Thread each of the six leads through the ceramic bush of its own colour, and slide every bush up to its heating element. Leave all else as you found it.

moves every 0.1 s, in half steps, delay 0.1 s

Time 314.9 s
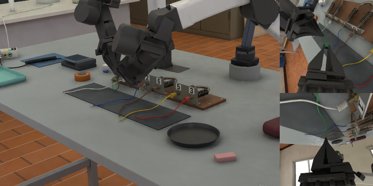C519 R476602578521579442597493525000 L490588566454557568564575481011

R438504496515566495500
R446514505520566492500
R453518513522564490500
R452518515524564491500
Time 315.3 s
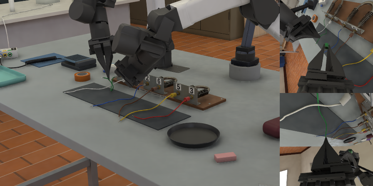C519 R471602578510582444599489501000 L490588566453557568564575481011

R448516514524564491500
R448516516524566491500
R449518518525566489500
R452520523527566489500
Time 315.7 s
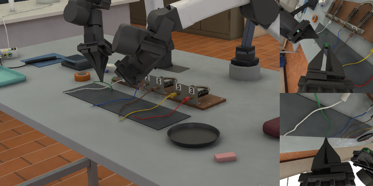C519 R464604580498587451595486471000 L490588566453557568564575481011

R456520524527566487500
R458518524527566487500
R458516524527566489500
R460516525527566489500
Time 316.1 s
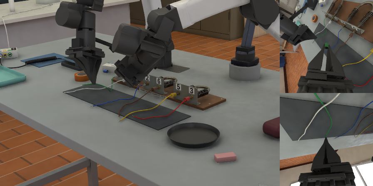C519 R458606581490591461582485445000 L490588566453557568564575481011

R460516525527566489500
R460518525527564487500
R460520525527564487500
R462520527527564487500
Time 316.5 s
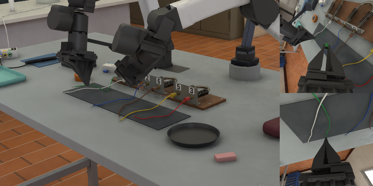C519 R452608583485595472564488424000 L490588566453557568564575481011

R466520528527564487500
R468518528527564487500
R470520527527564487500
R478530526527558489500
